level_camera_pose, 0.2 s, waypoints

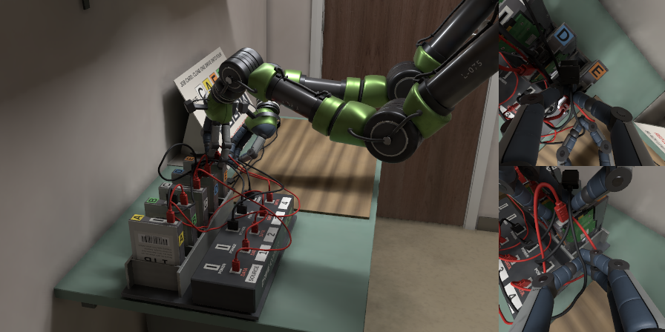R -44 554 1205, -59 69 -42, -59 -1 81, 0, tips 0 -3 145, 12 3 147, -12 2 147. L -104 515 1168, -24 97 -6, -42 -5 91, 13, tips 0 -4 139, 12 -16 147, -12 -51 147. Base. Camera 690, -1 43 90, 100 2 0
R489639551441569458441499581000t500500500i500500500m500500500 L474629542476597494458495591013t500500500i500500500m500500500 B500500500

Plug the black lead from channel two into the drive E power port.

Rt500494499i500505499m500506499 Li500498502
